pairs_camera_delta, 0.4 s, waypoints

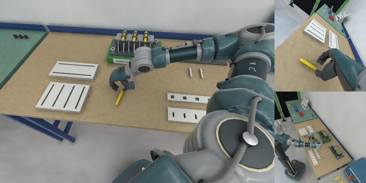R -82 -14 617, -1 55 83, -96 -23 15, 23, tips 15 28 124, 23 66 126, 6 66 125, -10 40 66, -22 39 60. Base. Head -35 56. Camera 547, 0 -56 -83

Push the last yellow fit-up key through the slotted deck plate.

position x=+2 y=+16 z=+15 rotation rx=-0.1 ry=+0.3 rz=+0.4 grip=-1 thumb thumb_x=+0 thumb_y=+0 thumb_z=+0 index index_x=+0 index_y=+0 index_z=+0 middle middle_x=+0 middle_y=+0 middle_z=+0 ring ring_x=+0 ring_y=+0 ring_z=+0 little little_x=+1 little_y=+1 little_z=-1
